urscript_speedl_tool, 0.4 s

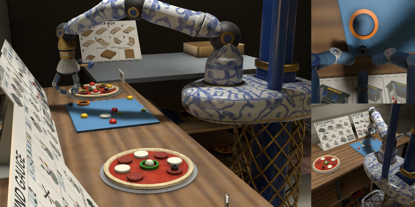R -356 399 1563, 0 100 0, -29 0 -96, 30, tips 0 -23 132, 20 11 132, -20 11 132. Base. Camera 459, 0 27 96, 100 1 0

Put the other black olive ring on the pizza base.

speedl(in_tool([-0.004, 0.001, 0.073, 0.00, 0.00, 0.00]), a=5)
rq_move(201)
set_thumb([0.000, 0.000, 0.000])
set_index([0.000, 0.000, 0.000])
set_middle([0.000, 0.000, 0.000])
set_base([0.000, 0.000, 0.000])
